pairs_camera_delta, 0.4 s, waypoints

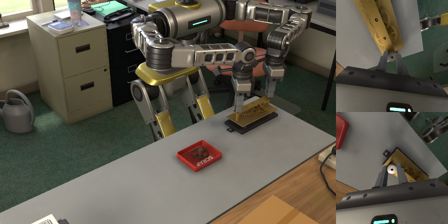R 250 -20 1447, 0 84 54, -2 -54 84, 25. L 383 -75 1534, 0 84 54, -6 -54 84, 23. Base. Camera 1634, 0 -84 -54

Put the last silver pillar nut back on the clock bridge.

R: position x=+0 y=+1 z=+1 rotation rx=-0.1 ry=+41.7 rz=+26.6 grip=-24 | L: position x=+0 y=+1 z=+0 rotation rx=-0.1 ry=+41.6 rz=+26.6 grip=-23 | base forward=+0 left=+0 turn_left=+0.0
